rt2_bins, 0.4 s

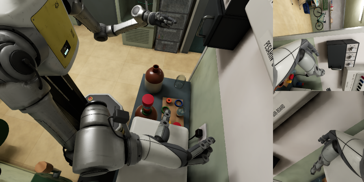R 556 -374 1129, 63 68 -37, 73 -69 -3, 104, tips 9 -10 133, 25 112 135, 7 113 135, -11 113 131. L 589 181 1095, 24 -89 38, -93 -10 36, 38, tips 12 -12 134, 17 -83 135, 6 -47 80, -11 -43 71. Base. Camera 429 -481 1474, -2 53 -85, 100 0 -2

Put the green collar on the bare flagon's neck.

0 128 127 128 128 128 128 0 128 128 128 128 128 128 128 128 128 128 128 128 130 94 119 13 162 92 154 128 138 129 127 112 129 128 128 131 128 128 130 128 128 128
